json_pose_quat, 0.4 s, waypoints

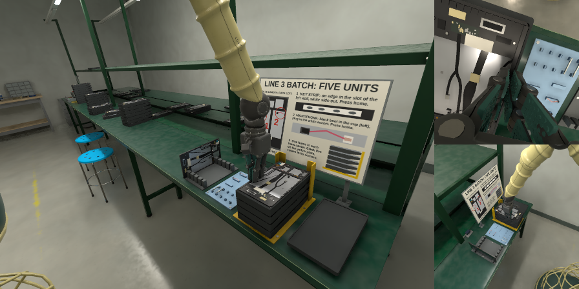R 716 -346 124, -1 0 -100, 21 98 0, 6. Camera 192 -614 503, 71 57 -41, 59 -80 -9
{"arm": {"position": [0.716, -0.346, 0.124], "rotation": [0.003, -0.104, -0.995, 0.001], "gripper": 0.006}}

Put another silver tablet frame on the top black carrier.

{"arm": {"position": [0.716, -0.347, 0.124], "rotation": [0.004, -0.104, -0.995, 0.002], "gripper": 0.020}}
